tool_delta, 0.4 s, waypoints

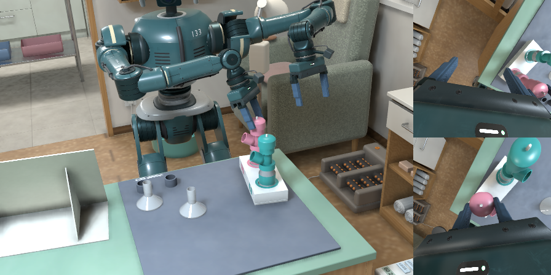R 109 701 1440, 35 92 -20, -51 0 -86, 49. L 295 663 1513, 16 96 -25, -83 -1 -56, 104. Base. Camera 1673, -3 46 89, 100 6 0

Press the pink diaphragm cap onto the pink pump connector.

R502500498501502500489 L500500499
